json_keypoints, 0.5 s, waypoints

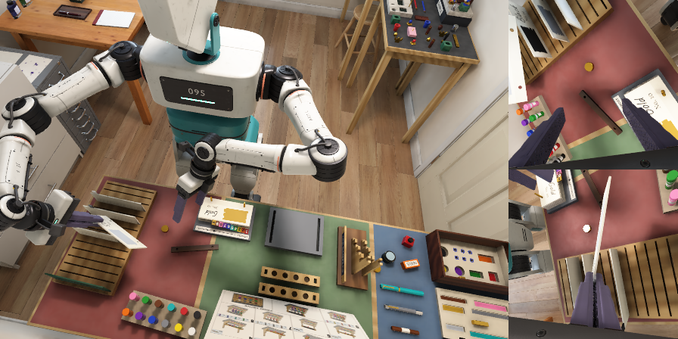R 485 -232 194, -35 25 -90, 84 -35 -42, 2. L 386 8 157, 32 -24 -92, -82 41 -40, 93. Base. Camera 743 226 1032, -53 -4 -85, -16 99 5
{"right": {"points": [526.5, -261.5, 302.0, 475.2, -227.6, 198.4, 493.9, -235.4, 189.0]}, "left": {"points": [347.4, 37.4, 267.1, 339.6, 31.3, 134.9, 432.2, -14.9, 179.7]}, "base": [0.0, 0.0, 0.000]}

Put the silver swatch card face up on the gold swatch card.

{"right": {"points": [484.8, -209.7, 272.9, 418.5, -141.3, 199.3, 428.4, -150.7, 184.4]}, "left": {"points": [371.7, -4.2, 284.7, 392.1, -26.8, 155.7, 454.2, -89.6, 225.7]}, "base": [0.0, -0.4, 0.000]}
